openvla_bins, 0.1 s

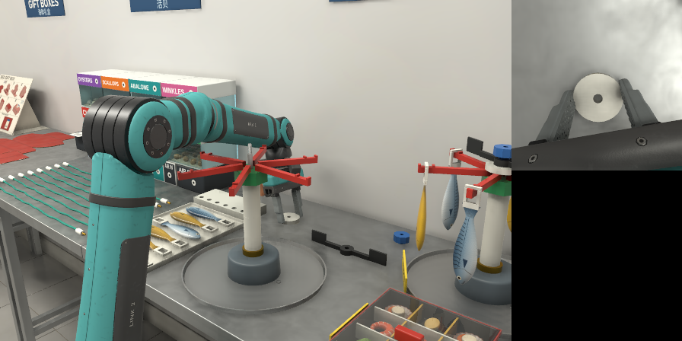R 93 122 1278, 18 98 10, -80 21 -56, 54. Base. Camera 528, -3 -95 -31

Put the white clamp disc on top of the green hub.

128 123 126 128 128 128 101 128 128 128
